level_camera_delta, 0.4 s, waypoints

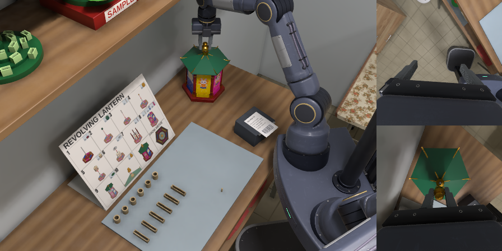R 81 1003 1292, 0 100 1, 100 0 3, 26. L 199 883 221, 0 100 0, -15 0 99, 110. Base. Camera 1257, 1 76 65, 100 -1 0

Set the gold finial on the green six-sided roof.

R504512515500500500474 L500500501500500500500 B500500500
